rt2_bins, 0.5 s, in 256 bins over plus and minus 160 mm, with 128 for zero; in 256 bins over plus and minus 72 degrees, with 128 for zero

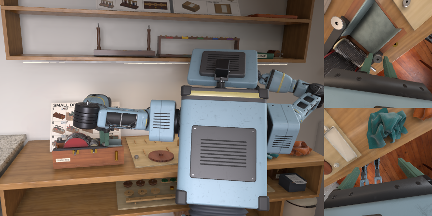R 381 -205 280, 0 0 -100, 0 -100 0, 110. L 199 566 131, 0 0 -100, -65 -76 0, 30. Base. Camera -1116 146 654, 97 9 -24, 10 -99 2

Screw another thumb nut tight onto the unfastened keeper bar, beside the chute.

0 128 128 128 128 128 128 0 128 128 128 128 128 140 210 128 128 128
